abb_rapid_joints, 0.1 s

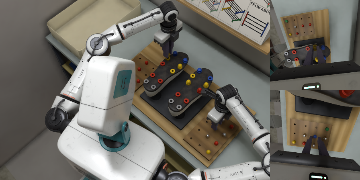R joints 102 53 -103 110 96 -85 -20, 432 -243 71, 0 0 -100, 97 -24 0, 25. L joints 109 5 -101 45 110 -98 -65, 585 81 204, -1 0 -100, 97 -24 -1, 15. Torso joints 293. Base. Camera -190 -328 1344, 40 33 -85, 52 -85 -8
T_ROB_R: MoveAbsJ [102.2,53.4,-102.7,110.1,96.0,-84.8,-20.5], vmax, fine, tool0;
T_ROB_R: g_MoveTo 24.8;
T_ROB_L: MoveAbsJ [109.5,5.5,-101.1,44.8,110.2,-97.9,-65.0], vmax, fine, tool0;
T_ROB_L: g_MoveTo 15.3;
Set_torso [292.9];
Set_base [0.0,0.0,0.0];

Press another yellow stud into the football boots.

T_ROB_R: MoveAbsJ [101.6,53.5,-102.9,110.2,95.3,-84.2,-20.4], vmax, fine, tool0;
T_ROB_L: MoveAbsJ [109.0,6.0,-101.1,45.9,109.8,-97.1,-64.4], vmax, fine, tool0;
T_ROB_L: g_MoveTo 0.0;
